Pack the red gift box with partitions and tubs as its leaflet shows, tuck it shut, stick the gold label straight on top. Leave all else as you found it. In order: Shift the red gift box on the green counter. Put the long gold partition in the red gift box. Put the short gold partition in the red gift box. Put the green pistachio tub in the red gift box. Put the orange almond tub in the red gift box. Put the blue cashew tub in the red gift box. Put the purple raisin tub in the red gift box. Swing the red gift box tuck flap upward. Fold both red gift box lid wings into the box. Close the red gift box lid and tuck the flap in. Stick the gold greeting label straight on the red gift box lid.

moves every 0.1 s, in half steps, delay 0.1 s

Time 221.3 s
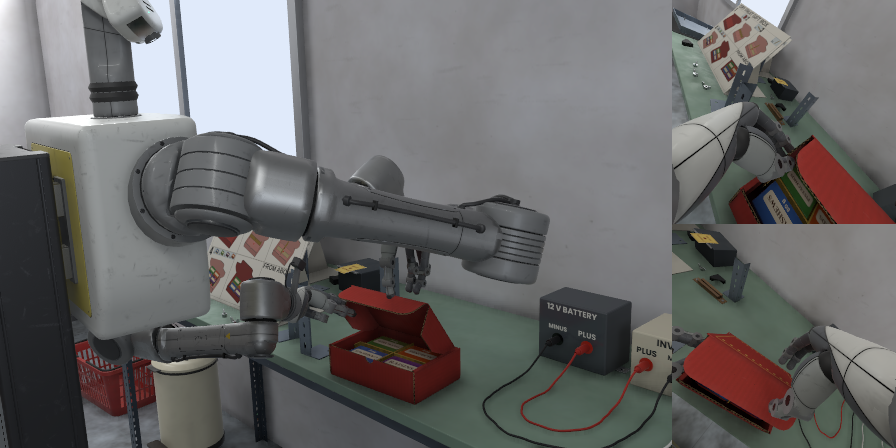C513 R527605571491599490568514572057t513514634i525587635m507587635r489543571e554560478 L501624595588543520526491404002t517459633i525441635m507441635r489454561e386626585

R499524492487502511500 Lt504486495
R497534490482502518500 Lt504487495
R497528492485502515500 Lt504486495
R497516494491502509500 Lt504486495
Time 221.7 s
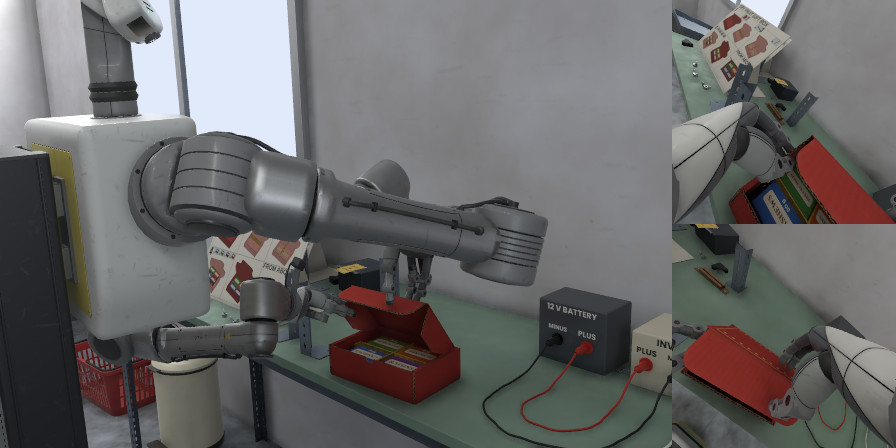C513 R527610570483597482567525570057t513514634i525587635m507587635r489543571e553561479 L501624595588543520527491404002t517459633i525441635m507441635r489454561e386626585

R497508494 Lt504486495
R497506494498500502500 Lt504486495
Rm499500501 Lt504486495
Lt504486495
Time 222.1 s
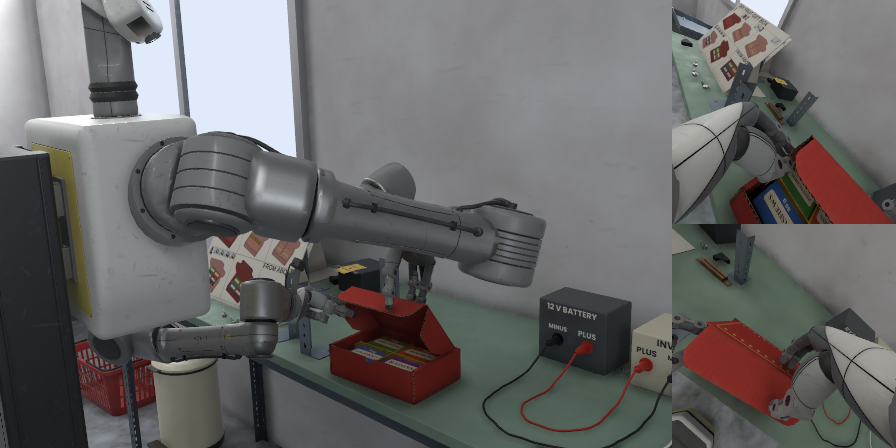C513 R526611569479595479567530568058t513514634i525587635m507588634r489543571e553562479 L501624595588543520526491404002t517459633i525441635m507441635r489454561e385626585

L500498498t503492497i500504498m499506497
Rm500499501 Lt500499500i500501500m500501500
R498502496 Lt500501500i500499500m500499500
Ri500501500m500498501
Li500499500m500498500
Lt500501500i500498500
Lt499504500i500495500m500496500
